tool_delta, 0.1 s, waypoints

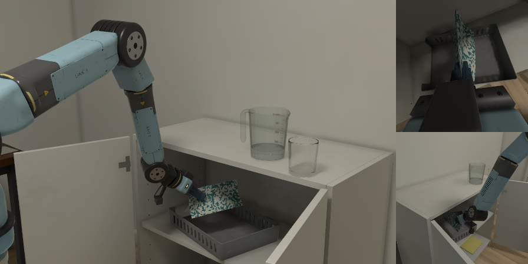R 3 591 1461, 65 62 43, 55 -1 -83, 7. Camera 1205, 0 24 97, 100 1 0

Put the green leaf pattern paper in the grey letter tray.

R482500574501497500498
